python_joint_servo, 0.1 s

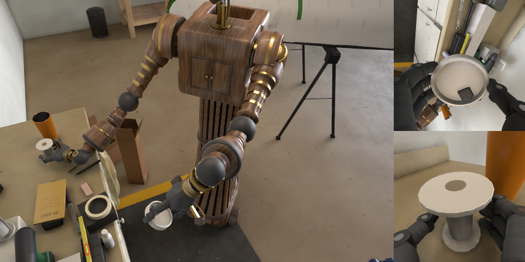R joints 27 23 37 121 69 17, 491 -718 46, -4 -96 -27, -100 5 0, 62, tips 0 -41 145, 23 39 147, 0 39 147, -23 39 147. L joints 66 -4 50 -150 95 -20, 759 72 376, 29 -54 -79, 76 -38 53, 79, tips 0 49 145, 23 -40 146, 0 -47 146, -23 -42 147. Torso joints 921. Camera 1135 326 1165, -66 -25 -70, -36 93 1
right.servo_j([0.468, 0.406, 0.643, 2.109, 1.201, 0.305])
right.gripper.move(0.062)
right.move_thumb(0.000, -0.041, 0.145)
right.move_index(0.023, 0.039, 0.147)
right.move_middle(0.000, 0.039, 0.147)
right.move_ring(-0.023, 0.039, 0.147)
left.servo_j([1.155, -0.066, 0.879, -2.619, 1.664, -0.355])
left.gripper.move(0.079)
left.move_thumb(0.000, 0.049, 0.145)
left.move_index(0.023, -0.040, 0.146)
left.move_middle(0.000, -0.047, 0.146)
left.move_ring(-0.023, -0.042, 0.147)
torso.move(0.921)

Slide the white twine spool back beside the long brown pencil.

right.servo_j([0.470, 0.406, 0.640, 2.111, 1.201, 0.302])
right.gripper.move(0.055)
right.move_thumb(0.000, -0.036, 0.145)
right.move_index(0.023, 0.034, 0.147)
right.move_middle(0.000, 0.034, 0.147)
right.move_ring(-0.023, 0.034, 0.147)
left.servo_j([1.156, -0.065, 0.880, -2.618, 1.664, -0.353])
left.gripper.move(0.064)
left.move_thumb(0.000, -0.003, 0.129)
left.move_index(0.023, -0.011, 0.139)
left.move_middle(0.000, -0.017, 0.143)
left.move_ring(-0.023, -0.012, 0.140)
